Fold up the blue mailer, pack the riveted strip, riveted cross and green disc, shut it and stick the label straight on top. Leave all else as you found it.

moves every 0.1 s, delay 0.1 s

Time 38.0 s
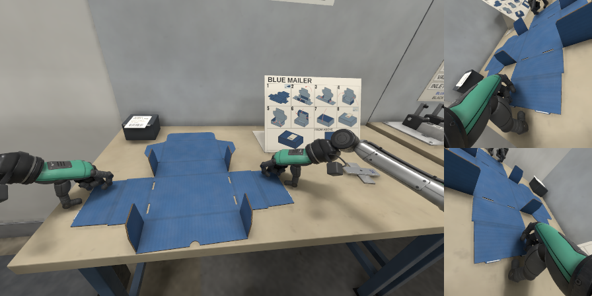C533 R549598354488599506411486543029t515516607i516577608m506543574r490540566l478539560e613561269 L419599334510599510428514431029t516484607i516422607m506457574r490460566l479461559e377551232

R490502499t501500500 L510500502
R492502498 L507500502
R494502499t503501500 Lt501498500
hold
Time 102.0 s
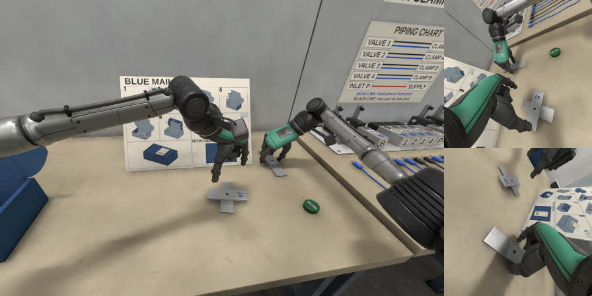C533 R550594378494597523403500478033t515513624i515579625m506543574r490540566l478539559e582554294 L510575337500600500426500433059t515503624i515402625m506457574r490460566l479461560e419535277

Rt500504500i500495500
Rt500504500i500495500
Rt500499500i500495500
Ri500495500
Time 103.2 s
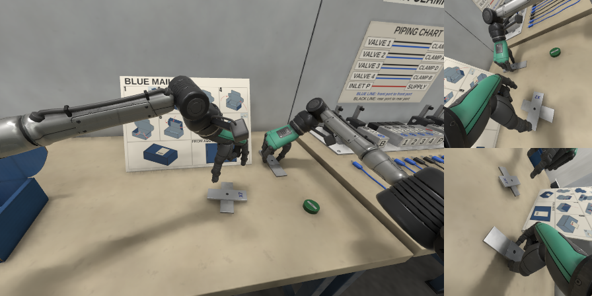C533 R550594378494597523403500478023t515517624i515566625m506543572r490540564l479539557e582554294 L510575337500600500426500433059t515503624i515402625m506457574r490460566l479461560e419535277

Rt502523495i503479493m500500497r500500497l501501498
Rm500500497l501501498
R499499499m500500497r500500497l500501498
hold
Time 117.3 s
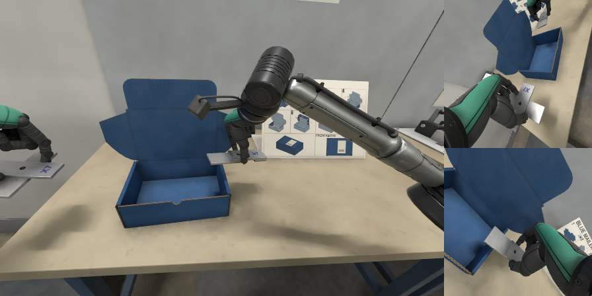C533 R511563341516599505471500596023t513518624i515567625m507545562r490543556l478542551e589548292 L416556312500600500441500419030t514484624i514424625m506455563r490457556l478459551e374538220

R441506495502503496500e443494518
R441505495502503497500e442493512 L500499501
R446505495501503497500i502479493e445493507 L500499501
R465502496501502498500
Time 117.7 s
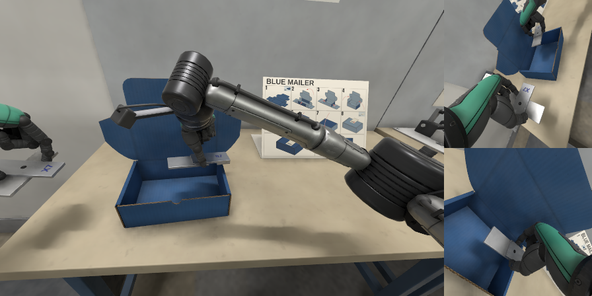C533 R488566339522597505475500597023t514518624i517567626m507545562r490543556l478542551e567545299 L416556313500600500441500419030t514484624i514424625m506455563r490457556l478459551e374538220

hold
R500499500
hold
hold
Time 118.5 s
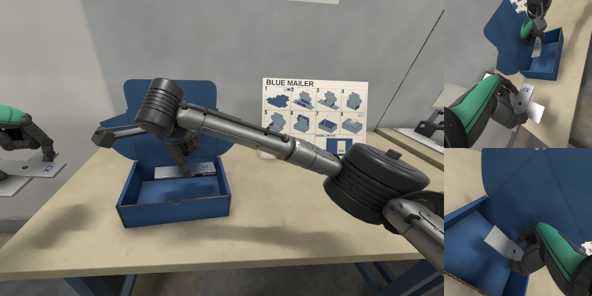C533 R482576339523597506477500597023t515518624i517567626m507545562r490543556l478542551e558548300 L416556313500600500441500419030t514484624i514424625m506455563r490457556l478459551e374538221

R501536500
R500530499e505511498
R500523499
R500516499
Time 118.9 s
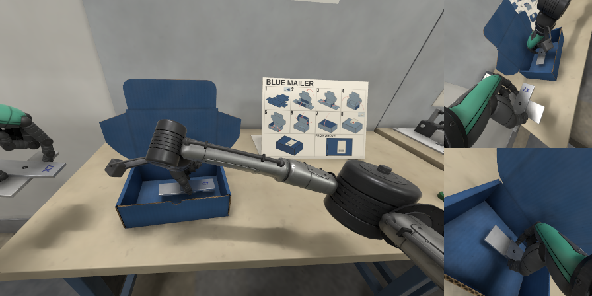C533 R482590340523597506477500597023t516518624i517567626m507545562r490543556l478542551e560555299 L416556313500600500441500419030t514484624i514424625m506455563r490457556l478459551e374538221

R500508499500499500500 Lt503477496
R500502500
hold
hold
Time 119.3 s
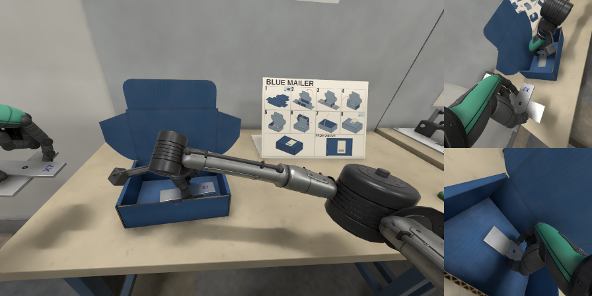C533 R482593340523597506476500597023t516518624i517567626m507545562r490543556l478542551e561556299 L416556313500600500441500419030t515484625i514424625m506455563r490457556l478459551e374538221

Rt501511498i500489497
Rt501500500i500499500
Rt500499500i500501500
Rt500499500i501502500
Rt500499500i501502500
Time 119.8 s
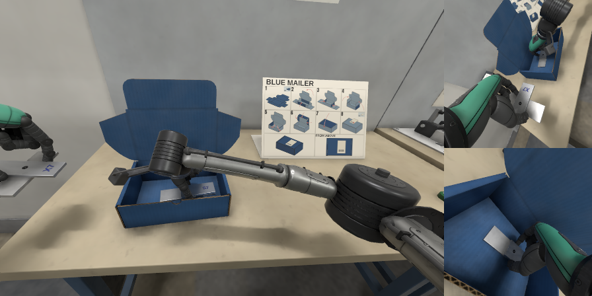C533 R482593340523597506476500597026t516516625i516569626m507545562r490543556l478542551e561556299 L416556313500600500441500419030t515484625i514424625m506455563r490457556l478459551e374538221

Rt500498500i501502500 Lt500478495
Rt499492500i500511500m500499504r500498504l500499503
Ri499512500m500498507
Rt499496500m500499508r500498507l501498506
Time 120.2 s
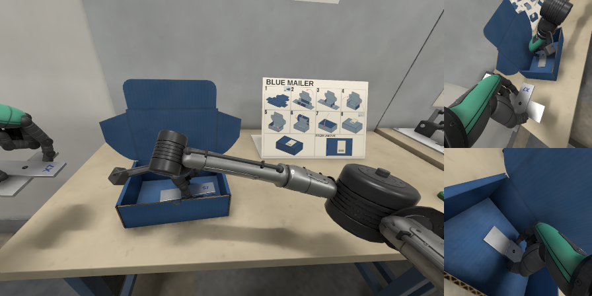C533 R482593340523597506476500597033t516512625i517576626m507545564r490542557l478541552e561556299 L416556313500600500441500419030t515484624i514424625m506455563r490457556l478459551e374538221

Rt500501500i499504500m500499507l500499503
Rt500502500m500500505r500499504
Rl500500502
Rr500500502
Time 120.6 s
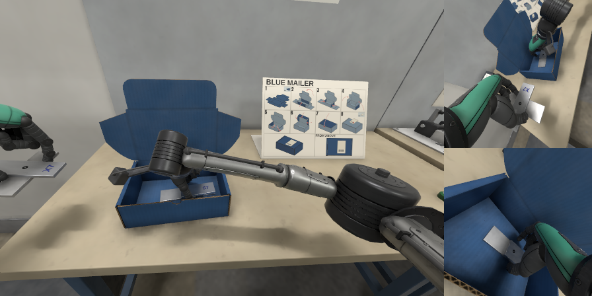C533 R482593340523597506476500597037t515511625i516582626m507543573r490540564l478540556e561556299 L416556313500600500441500419030t515484624i514424625m506455563r490457556l478459551e374538221

Rr500500502
Rl500500502
Rm500500501
R501492500
R501481500l501500501
R500466500i499500500
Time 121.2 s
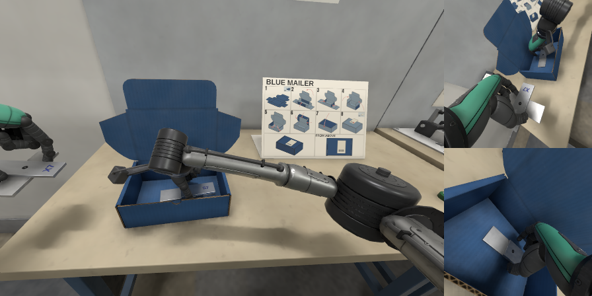C533 R483591340523597506476500597037t515511625i516582626m507543574r490540566l478540559e561556299 L416556313500600500441500419030t515484624i514424625m506455563r490457556l478459551e374538221

R500455499
R507453500500502500500e500478503
R519458500500504501500e510480501
R536471501500506501500e527489498
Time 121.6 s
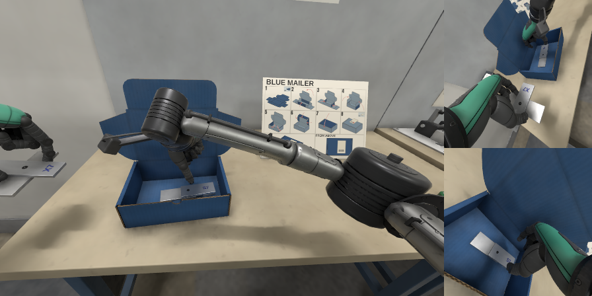C533 R484575340523597506477500597037t515511625i515582626m507543574r490540566l479540560e560549300 L416556313500600500441500419030t515484624i514424625m506455563r490457556l478459551e374538221

R555485502500508502500e543498494
R567497502500510502500e555505488
R572501502500511503500e559507482
R572501502501512502500e557505477
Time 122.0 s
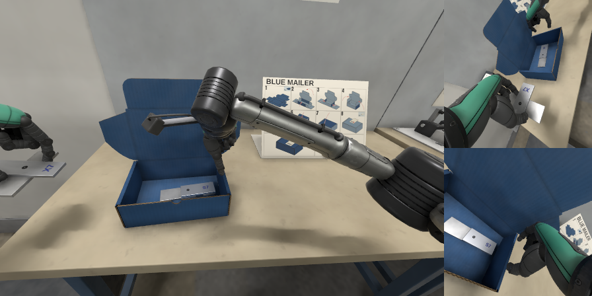C533 R506569340520598504489498599037t515511625i515582626m507543574r490540566l479540560e576548297 L416556313500600500441500419030t515484624i514424625m506455563r490457556l478459551e374538221

R573503501500512502500e556504472
R573502502500512502500e554501467
R573502502500511502500e551499462
R573502502500511502500e546497459
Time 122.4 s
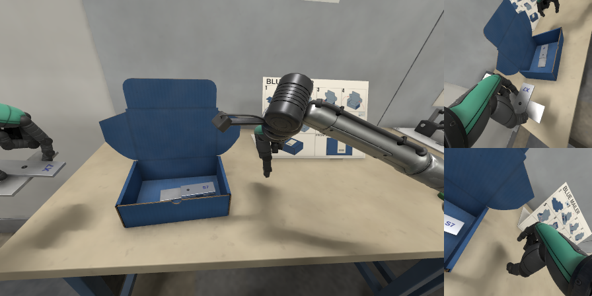C533 R535570340517598502505497600037t515511625i515582626m507543574r490540566l479540560e599549286 L416556313500600500441500419030t515484624i514424625m506455563r490457556l478459551e374538221

R572501501500511502500e542494456
R572502501500512502500e538492454
R572501502501512502500
R573502502500511502500
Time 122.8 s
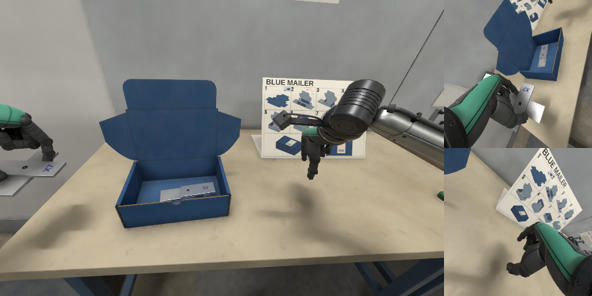C533 R564571341514599500521497598037t515511625i515582626m507543574r490540566l479540560e616547268 L416556313500600500441500419030t515484624i514424625m506455563r490457556l478459551e374538221

R573501502500511503500
R572502501501511503500
R572502501501512502500
R572501502501512502500 L514501505500495500500
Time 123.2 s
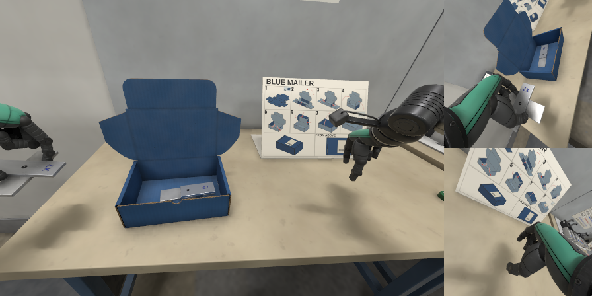C533 R593571341510599499536497593037t515511625i515582626m507543574r490540566l479540560e625542250 L416556313500600500441500419030t515484624i514424625m506455563r490457556l478459551e374538221

R572501502501511502500 L538504514500487500500
R573502501501511502500 L559507521500480500500
R574503501501511502500 L567507524500478500500e513492545
R573502501501512502500 L568507524501477500500
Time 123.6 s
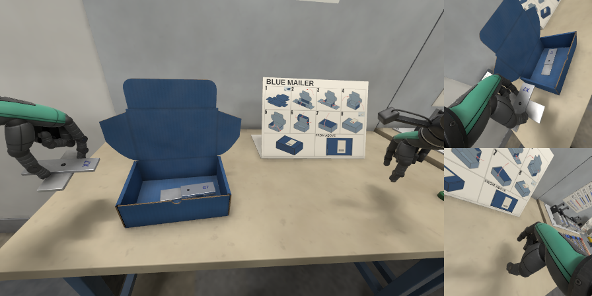C533 R622572341507600499550498586037t515511625i515582626m507543574r490540566l479540560e628538239 L432558319500600499457500410030t514484624i514424625m506455563r490457556l478459551e376537228

R572501501501512502500 L567507524501477500500
R572501502501512502500 L566508524501477500500
R572502502501511502500 L566508524500478500500e544486559
R572502502501511501500 L567508524500478500500
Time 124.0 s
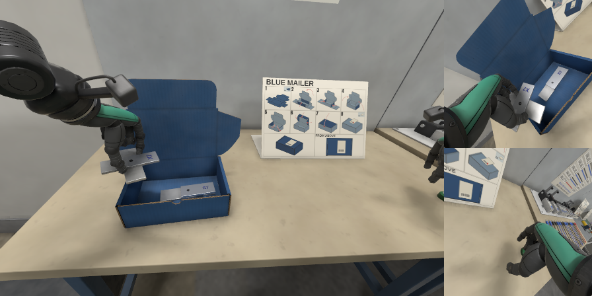C533 R652573342503600499564499577037t515511625i515582626m507543574r490540566l479540560e628538239 L459562328500600499487499401030t514484624i514424625m506455563r490457556l478459551e386534251

R572501502501511501500 L567507523501477500500
R557501502500509501500 L553506518501482500500
R529501501500505500500 L528502509501490500500
hold
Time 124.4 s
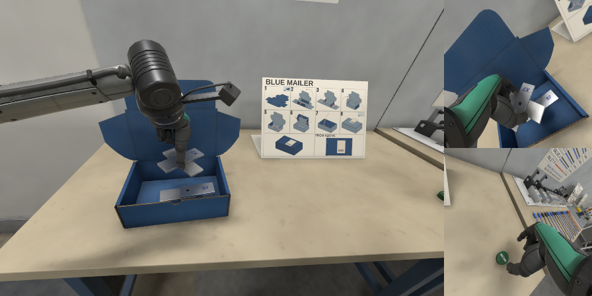C533 R677574342499600499573501568037t515511625i515582626m507543574r490540566l479540560e625541248 L482565336500600499514499401030t514484624i514424625m506455563r490457556l478459551e407529271

L498499499
L498499499
hold
hold
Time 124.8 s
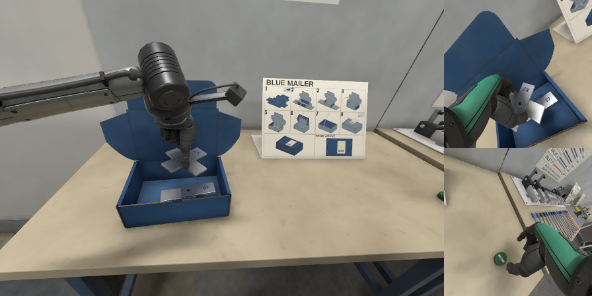C533 R677573342500600500574500568037t515511625i515582626m507543574r490540566l479540560e626542249 L483565336500600500516500401030t514484624i514424625m506455563r490457556l478459551e410529272

R500500501
R499500501 L500499500
R499501501
hold
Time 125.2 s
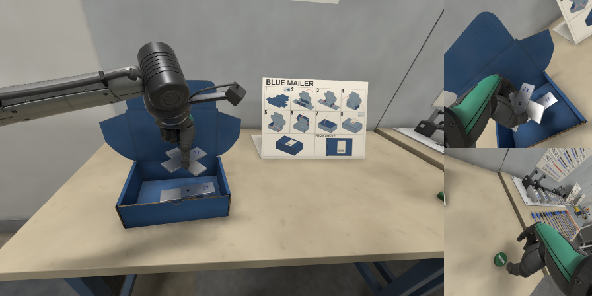C533 R677574342500600500574500568037t515511625i515582626m507543574r490540566l479540560e625542249 L483565336500600500516500401030t514484624i514424625m506455563r490457556l478459551e410529272

R500500500 L500500500
hold
L499500500
L499514500e497503499
L498532500e495511499
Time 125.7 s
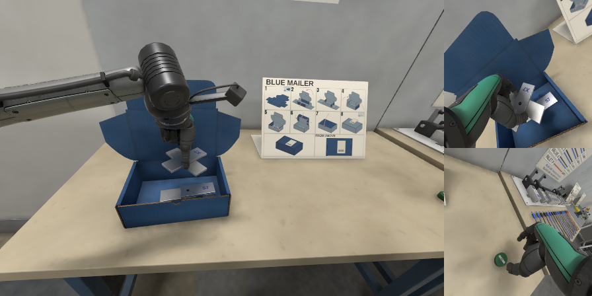C533 R677574342500600500574500568037t515511625i515582626m507543574r490540566l479540560e625542249 L483565337500600500515500401030t514484624i514424625m506455563r490457556l478459551e410530272

L498543500e495518500
L499542501e496519500
L500538500e497516500
L500531500
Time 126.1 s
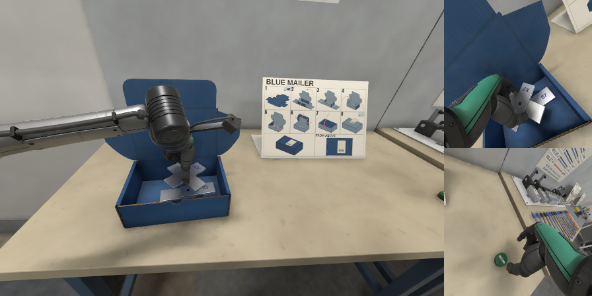C533 R677574342500600500574500568037t515511625i515582626m507543574r490540566l479540560e625542249 L482580337500600500515500401030t514484624i514424625m506455563r490457556l478459551e409535272

L500524500
L500518500
L500510499
L500504499
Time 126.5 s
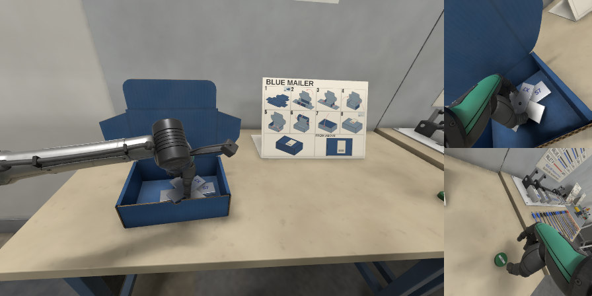C533 R677574342500600500574500568037t515511625i515582626m507543574r490540566l479540560e625542249 L482591337500600500515500401030t514484624i514424625m506455563r490457556l478459551e409540273

hold
hold
R499517496t500498500i500503500
R499534493500500501500t500495500i500506500
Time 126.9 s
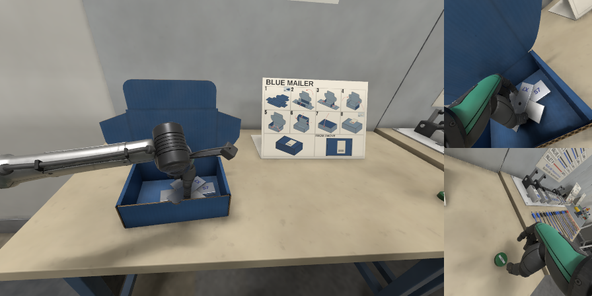C533 R677574342500600500574500568037t515511625i515582626m507543574r490540566l479540560e625542250 L482591337500600500515500401030t514484624i514424625m506455563r490457556l478459551e408541273

R499541491
R499536494t500496500
R499530496
R500524498
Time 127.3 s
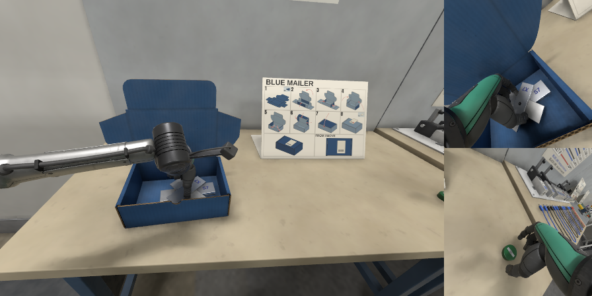C533 R676590340500600500574500567045t515506625i515588626m507543574r490540566l479540560e627541245 L482591337500600500515500401030t514484624i514424625m506455563r490457556l478459551e408541273

R500515500
hold
hold
R500502500t500505500i501497500m500500499
Rt500513500i501489500m500500497r500500498l500500498
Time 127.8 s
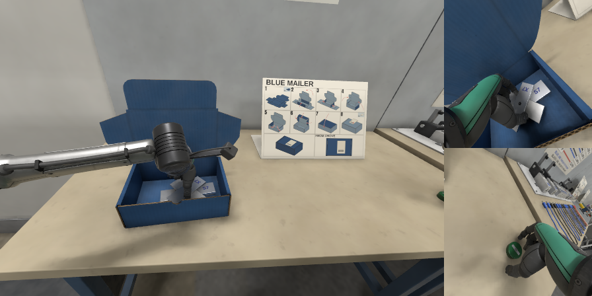C533 R677594340500600500574500567045t515505625i515588626m507543574r490540566l479540560e627542244 L482591337500600500515500401030t514484624i514424625m506455563r490457556l478459551e409541273

R500501500t501521499i502481499r500500497
R500500500t501522498i502479498m500500497l500500497 L500501500
R500499500t502522496i502479496m500500497r500500497
Rt501520495i501481495m500500497r500500497l501500498
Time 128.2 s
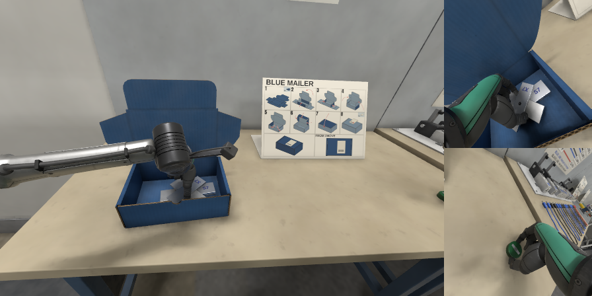C533 R677594340500600500574500567021t516523624i516573625m507544571r491540563l479540557e627542244 L482591337500600500515500401030t514484624i514424625m506455563r490457556l478459551e408541273

Rm500500497l501501498
Rt501519495i502480495m500500497r500500497l501501498
Rt501512497i502486497m500500497l500500498
Rt500507499i501492499m500500497r499500497l500500498
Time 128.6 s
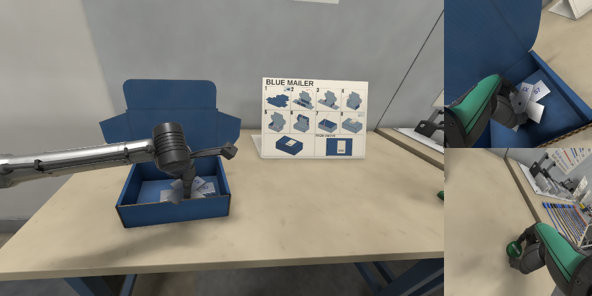C533 R677594340500600500574500567019t516524624i515572625m507544567r491540560l479540555e627542244 L482591337500600500515500401030t514484624i514424625m506455563r490457556l478459551e408540273

Rm500500497r499501498l500500498
Rl500500498
Rm500501498r500501499l500501498
hold
Rr500501499
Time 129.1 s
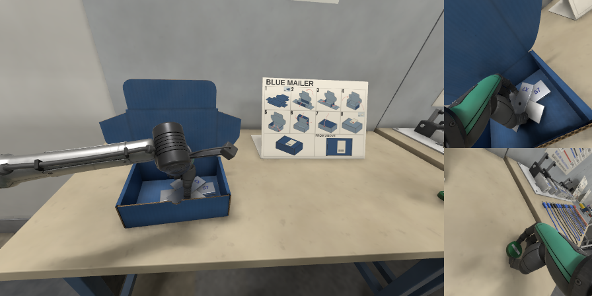C533 R677594340500600500574500567021t515523624i515572625m507544563r490541557l478541551e627542244 L482591337500600500515500401030t514484624i514424625m506455563r490457556l478459551e408540273

hold
hold
Rr500502499
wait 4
R499498499
hold
hold
hold
